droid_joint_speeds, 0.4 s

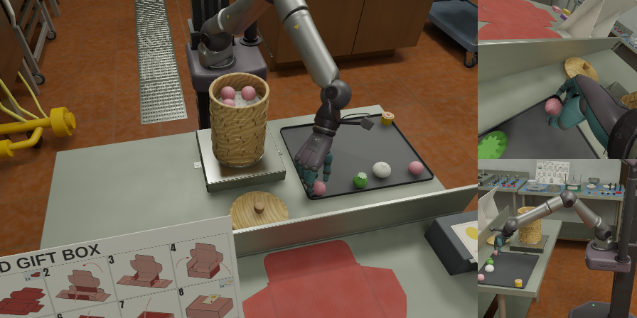R joints -34 48 -19 71 -28 45 99, 700 162 32, 19 13 -97, 58 -82 1, 33, tips 15 13 124, 15 80 125, 6 43 74, -10 40 66, -21 39 59. Torso joints 535. Base. Camera 1258 -171 775, -68 14 -72, 21 98 0

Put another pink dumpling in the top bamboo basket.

[0.00, 0.00, 0.00, 0.00, 0.00, 0.00, 0.00, 0.70, 0.000, 0.015, 0.000, 0.000, -0.015, 0.000, 0.000, 0.000, 0.000, 0.000, 0.000, 0.000, 0.000, 0.000, 0.000, 0.000, 0.000, 0.000, 0.000]
